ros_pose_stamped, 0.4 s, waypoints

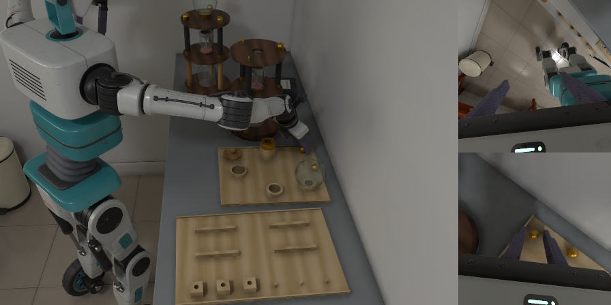R 616 -487 32, 48 -12 -87, -26 -97 0, 42. L 284 250 344, -26 0 -97, 0 -100 0, 128. Base. Camera -468 -1098 984, 58 52 -63, 67 -74 0
right_pose: {position: {x: 0.6157, y: -0.4871, z: 0.0322}, orientation: {x: 0.958, y: -0.125, z: 0.256, w: 0.031}}
right_gripper: {position: 0.0416}
left_pose: {position: {x: 0.2842, y: 0.2497, z: 0.3442}, orientation: {x: 0.991, y: 0.002, z: -0.132, w: 0.001}}
left_gripper: {position: 0.1280}
base: {forward: 0.0000, left: 0.0000, turn_left: 0.000}

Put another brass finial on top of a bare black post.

right_pose: {position: {x: 0.6157, y: -0.4869, z: 0.0278}, orientation: {x: 0.959, y: -0.124, z: 0.254, w: 0.034}}
right_gripper: {position: 0.0156}
left_pose: {position: {x: 0.2840, y: 0.2496, z: 0.3443}, orientation: {x: 0.991, y: 0.002, z: -0.132, w: 0.001}}
